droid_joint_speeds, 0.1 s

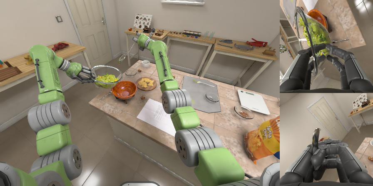R joints -9 63 19 34 53 -40 102, 905 30 405, 85 52 -3, 39 -67 -64, 0, tips 20 26 116, 18 -12 78, -18 -15 80, -18 19 115. L joints 26 42 58 18 94 -139 -21, 667 315 228, 31 -53 -79, -32 72 -61, 0, tips 19 5 145, 18 -10 147, -18 -11 147, -18 8 147. Torso joints 707. Base. Head 0 45. Camera 120 3 647, 71 0 -71, 0 -100 0

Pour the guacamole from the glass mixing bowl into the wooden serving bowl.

[0.00, -0.01, 0.01, 0.01, 0.00, -0.01, 0.00, 1.00, 0.000, 0.000, 0.000, 0.000, 0.000, 0.000, 0.000, 0.000, 0.000, 0.000, 0.000, 0.000, -0.06, 0.87, -1.06, -0.08, -0.40, -0.09, -0.71, 1.00, 0.000, 0.000, 0.000, 0.000, 0.000, 0.000, 0.000, 0.000, 0.000, 0.000, 0.000, 0.000, 0.000, 0.000, 0.000, 0.00, 0.00, 0.00]
